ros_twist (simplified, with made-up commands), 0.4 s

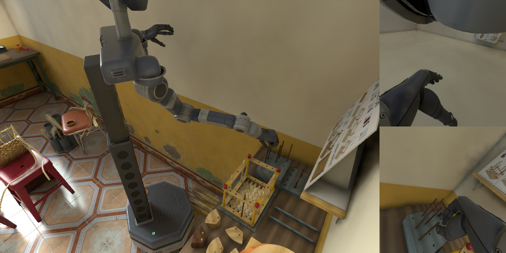R 608 -339 204, 27 -3 -96, 92 -27 27, 10, tips 15 30 125, 16 60 126, 4 50 122, -10 40 66, -21 39 59. L 280 318 600, 89 -2 -45, -35 58 -73, 96, tips 15 12 123, 21 -106 124, 4 -106 125, -13 -107 122, -28 -104 102. Base. Camera -6 -992 980, 23 76 -62, 95 -32 -5

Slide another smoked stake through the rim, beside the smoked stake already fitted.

right_twist: {linear: {x: -0.008, y: 0.005, z: -0.035}, angular: {x: 0.00, y: 0.00, z: 0.00}}
right_gripper: {position: 0.010}
right_thumb: {thumb_x: 0.000, thumb_y: 0.000, thumb_z: 0.000}
right_index: {index_x: 0.000, index_y: 0.000, index_z: 0.000}
right_middle: {middle_x: 0.000, middle_y: 0.000, middle_z: 0.000}
right_ring: {ring_x: 0.000, ring_y: 0.000, ring_z: 0.000}
right_little: {little_x: 0.000, little_y: 0.000, little_z: 0.000}
left_twist: {linear: {x: 0.001, y: -0.001, z: 0.000}, angular: {x: 0.00, y: 0.00, z: 0.00}}
left_gripper: {position: 0.096}
left_thumb: {thumb_x: 0.000, thumb_y: 0.000, thumb_z: 0.000}
left_index: {index_x: 0.000, index_y: 0.000, index_z: 0.000}
left_middle: {middle_x: 0.000, middle_y: 0.000, middle_z: 0.000}
left_ring: {ring_x: 0.000, ring_y: 0.000, ring_z: 0.000}
left_little: {little_x: 0.000, little_y: 0.000, little_z: 0.000}
cmd_vel: {linear: {x: 0.000, y: 0.000}, angular: {z: 0.000}}
